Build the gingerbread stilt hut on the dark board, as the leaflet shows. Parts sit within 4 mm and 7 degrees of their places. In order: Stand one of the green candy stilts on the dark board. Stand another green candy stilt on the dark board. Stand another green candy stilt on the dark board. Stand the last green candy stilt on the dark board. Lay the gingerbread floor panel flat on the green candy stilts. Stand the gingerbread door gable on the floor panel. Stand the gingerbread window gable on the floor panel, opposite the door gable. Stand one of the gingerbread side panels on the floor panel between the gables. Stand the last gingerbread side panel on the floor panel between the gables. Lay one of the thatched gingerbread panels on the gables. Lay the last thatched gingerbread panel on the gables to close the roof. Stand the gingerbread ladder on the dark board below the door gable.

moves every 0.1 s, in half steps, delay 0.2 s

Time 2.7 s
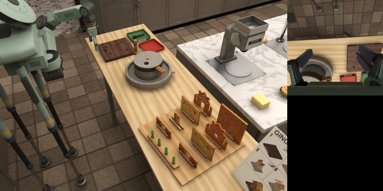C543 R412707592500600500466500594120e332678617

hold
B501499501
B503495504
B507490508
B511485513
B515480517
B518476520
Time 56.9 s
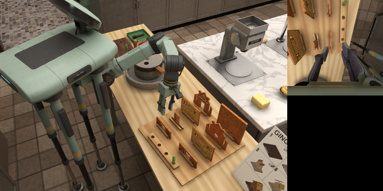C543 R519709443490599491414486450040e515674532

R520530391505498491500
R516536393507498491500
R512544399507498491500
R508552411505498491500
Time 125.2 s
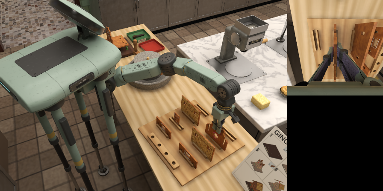C543 R578727433500600500415500448007e524683503

hold
hold
R501484502
R500468504
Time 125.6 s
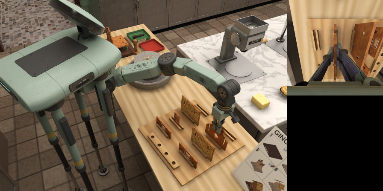C543 R578727433500600500415500448006e524683503

R500452515501500497500
R498448533502500495500
R496448562505500491500
R490456585507500491500
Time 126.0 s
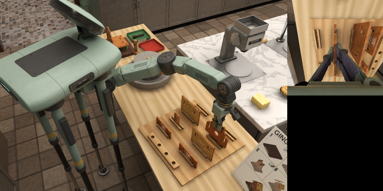C543 R578722434501600500415501448006e523681503

R486460600507500491500
R483464605506500489500
R478466608508500488500
R475470606507500491500e470486598
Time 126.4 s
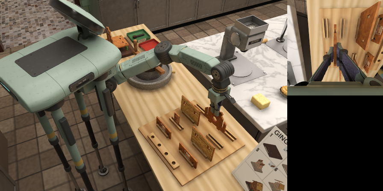C543 R577712450508600504415509448006e520673518

R472470605507498491500e471500595
R471472608505498491500e464500594
R467472607506498493500
R464474606506500493500
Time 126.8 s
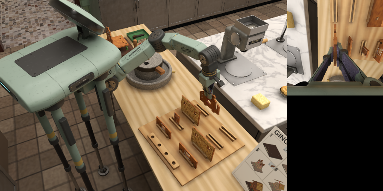C543 R571705475517598509417520449006e511669544

R462476605506500493500
R462478605506498493500
R458478602504498494500
R456478601504500494500
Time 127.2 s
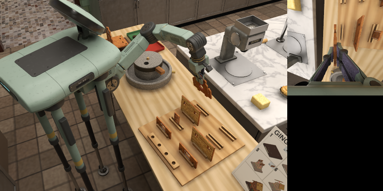C543 R564700495523597513418526449006e501667558

R454478606504500494500e428514573
R454480602504498494500
R451482601e416510561
R449484600503500497500e410508555
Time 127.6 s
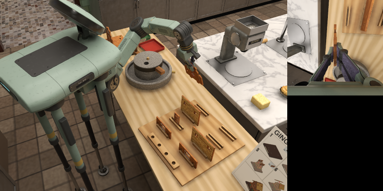C543 R554695516528595516420532450006e486668574

R449484600503500497500
R447484600503500497500
R444484599501500497500
R443486595501500497500e405520531
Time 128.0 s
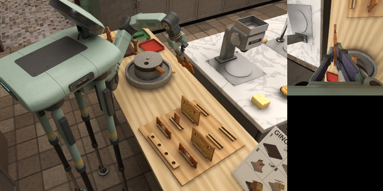C543 R542691540531593518421536450006e463673588

R441488596503500497500e385502519
R440488594e391506513
R438488593e398510508
R437490596500500500500e399512501
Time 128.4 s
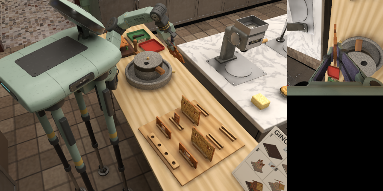C543 R532689558534592518422538451006e446675593

R436490594501500497500e405518499
R433492593e404516490
R432494591e412510485
R431496587501502502500e413502476
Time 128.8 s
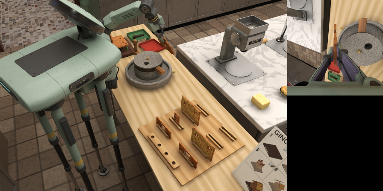C543 R516687579535592519422540451006e420679593

R430496590e423512479
R427498589e430508474
R427500589500502500500e436506474
R426500585e449510479
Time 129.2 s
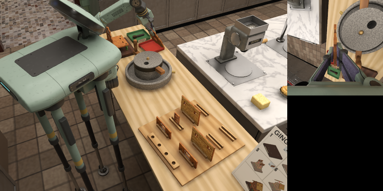C543 R504686596535592519422540452006e408680589

R424500586501502502500e453506478
R423506584499502503500e458500476
R424506581500502504500e467504481
R423508582501502504500e473510487
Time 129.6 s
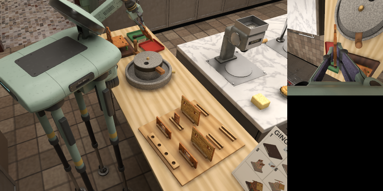C543 R488686614535592517421539453006e396683584

R421512583501504504500e473496480
R421514578500504504500e477494481
R418516577500504504500e486504491
R420522574500504504500
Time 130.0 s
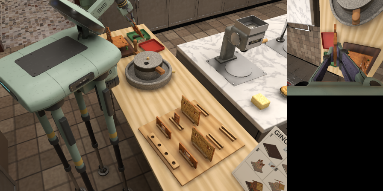C543 R472688631533593516419537455006e389683581

R419530573500504504500
R421534572500506506500e497504499
R428540563500506506500e495494493
R437546553502504506500
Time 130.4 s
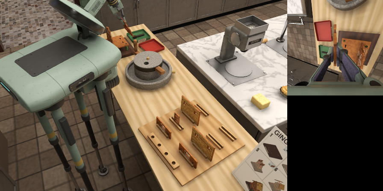C543 R454692647532594514416534458006e387685580

R454552537501502504500
R469554525501502504500
R485544512
R495532504
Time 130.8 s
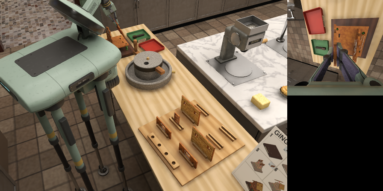C543 R441702658529595513414532460006e386687579

R502518499
R502506499
hold
hold
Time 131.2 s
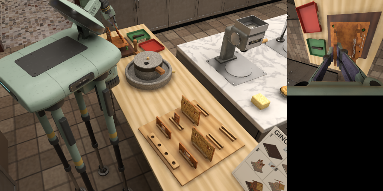C543 R439709659528595513413531461006e384691579

hold
R500502500
R500506500
R499510498
R502510499
R500508500
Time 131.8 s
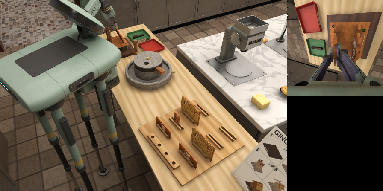C543 R439710659528595513413531461006e384691579

R500508500
R497506499
R497502499498502501500
R508498503494502511500
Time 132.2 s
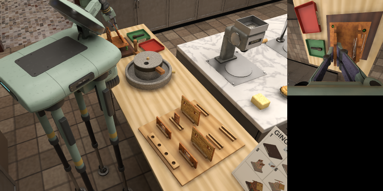C543 R439712659528595513413531461006e383692579

R521496511488500524500
R531496514487500533500
R531498514489500532500
R525500509491500525500
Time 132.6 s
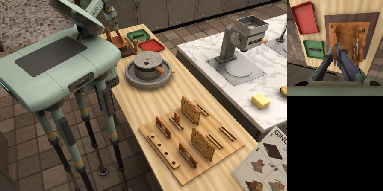C543 R441712660521598508411522461006e389689582

R520502507492500518500
R513506506495500510500
R506508504
R503508501
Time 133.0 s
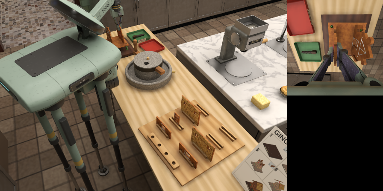C543 R446712662502600500408502460006e404683589

R502508499
hold
R500502500
hold
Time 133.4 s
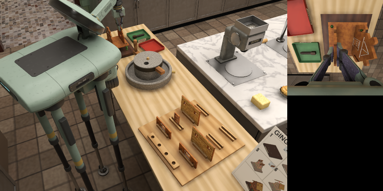C543 R447714663500600500409500460006e405683589

hold
R500504500500500500527
hold
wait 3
R500500500
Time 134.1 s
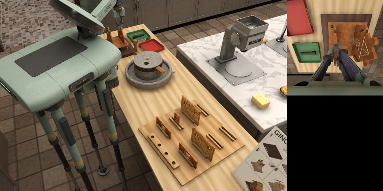C543 R447714663500600500409500460008e405683589

hold
hold
hold
hold
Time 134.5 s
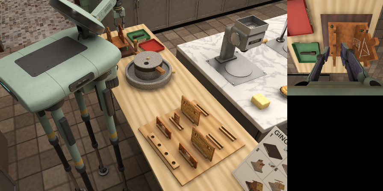C543 R447714663500600500409500460033e405684589

hold
hold
R500484500
R500464500
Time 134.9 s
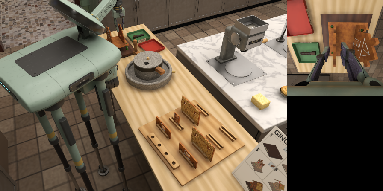C543 R447714663500600500409500460033e405684589

R504444499
R510434492502500499500
R535434474505500496500
R558440451508498493500
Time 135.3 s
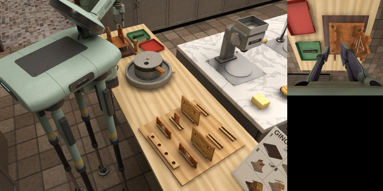C543 R448706663500600500409500460033e407680589

R573452433509498490500
R576464425507498491500
R577474416505498491500
R573480411506498493500
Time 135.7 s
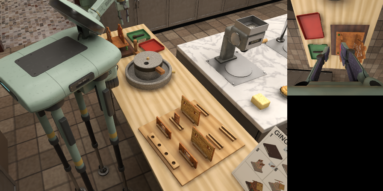C543 R460694652505600506409507459033e407675586

R567484407504498494500
R565486404502498495500
R563490404502498495500
R562492401
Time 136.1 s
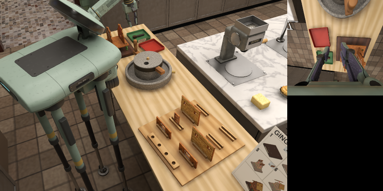C543 R475690633509599511410513458033e403672583

R559494398500500496500e510496503
R556496396e516502509
R554498395499498498500e519494505
R553500393499498498500
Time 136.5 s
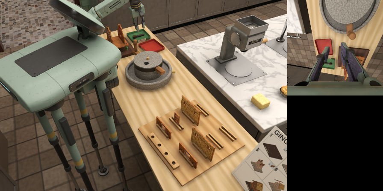C543 R487688613512598513411516458033e403669582

R548500393
R546502394497498499500
R546504392e543482505
R545506390e552490512
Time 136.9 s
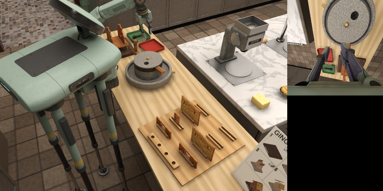C543 R499688588512598513412517457033e409664581

R542506389e563498518
R541508390496498501500e570494515
R539508390e578494512
R538510388496498501500e587494509
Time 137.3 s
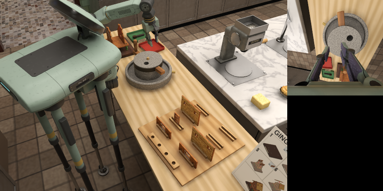C543 R507689568512598513412517456033e418663583

R537512387e598500509
R534512390496500501500e602502503
R532512391496500501500e605500493
R532512389496498501500e611502487
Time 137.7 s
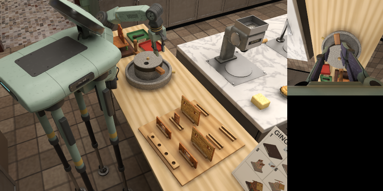C543 R515691544511599512412515455033e436661585

R532514389496498501500e614504479
R531516387496498501500e614504468
R528516390496498501500e611508461
R526516387494500502500e617516452
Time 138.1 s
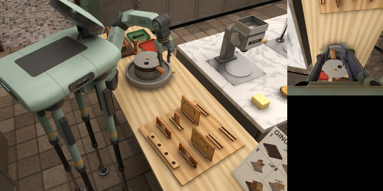C543 R522694521509599510412513453033e459661582

R526518387494500502500e611516444
R525520389e607520434
R525520387496498501500e592512428
R524522385494498502500e587514421
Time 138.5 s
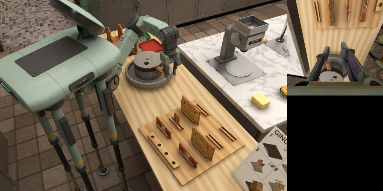C543 R527698498507599508413510452033e483663572

R523522390496498501500e580518419
R523524388496500501500e569512413
R521526389496500501500e552504413
R520526387494498502500e554518408
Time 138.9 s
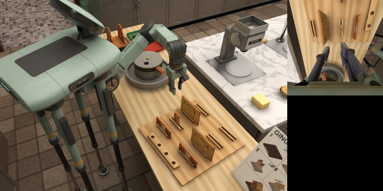C543 R532702474505600506413507451033e502666555

R519528389e556534407
R520532387494498502500e548530404
R520532391e533518408
R518534392496500501500
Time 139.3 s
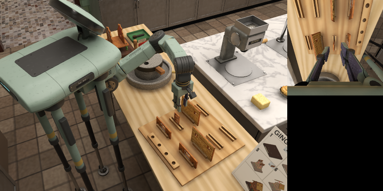C543 R536708450503600504414505450033e514670535

R516538393496500501500
R518540392494498500500
R516542399
R513546411496498500500
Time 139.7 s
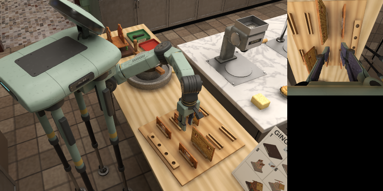C543 R540715427501600502414502449033e520674515

R511548429
R510548449498500501500
R508540476
R505532491
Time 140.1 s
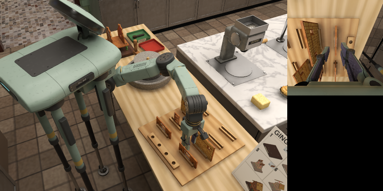C543 R542725410500600501415500448033e522679497

R503518501
hold
R500500500
hold
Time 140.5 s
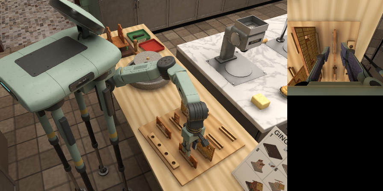C543 R542731408500600500414500448033e522683495

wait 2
R503516501
R503534501
R503548501
R503550501498500501500
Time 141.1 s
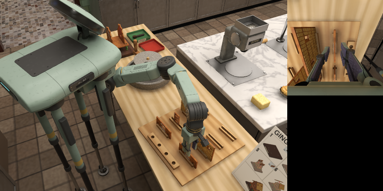C543 R542731408500600500414500448033e523683495

R501546502
R500534500
R500518500
hold
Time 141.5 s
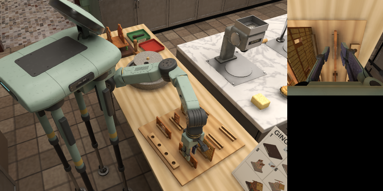C543 R543742408500600500414499448033e525688496

hold
R500500500500500500467
hold
hold
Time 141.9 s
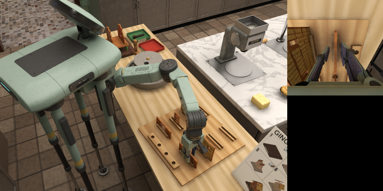C543 R543744408500600500414499448033e525689496

hold
hold
hold
hold
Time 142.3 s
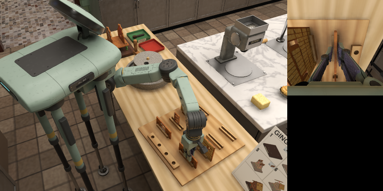C543 R543744408500600500414499448011e525689496

hold
hold
hold
R500482500
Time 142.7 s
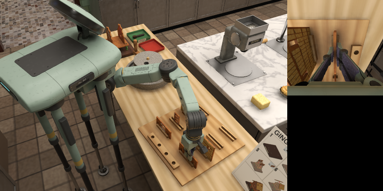C543 R543744408500600500414499448006e525689496

R500464500
R497446503
R494434513499498498500
R489424537
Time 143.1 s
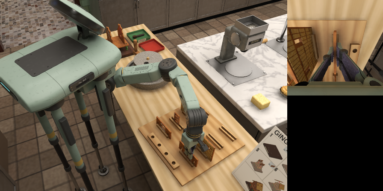C543 R543739408500600499414499448006e524687496

R482426559499496496500
R475434579496494495500
R469442592495494493500
R468452600495494493500e485478609
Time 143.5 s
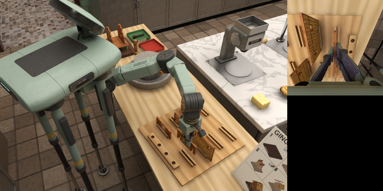C543 R540724417503600498416501446006e522679503

R467458603495492493500e490506607
R466466606495492493500e487516608
R467470607495490493500e475508611
R467472607495490493500
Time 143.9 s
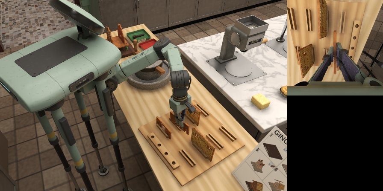C543 R533714437509599493419504442006e519675526

R466474610495490493500
R466478610494490491500
R469480607494488491500
R471482602495488493500e431508598
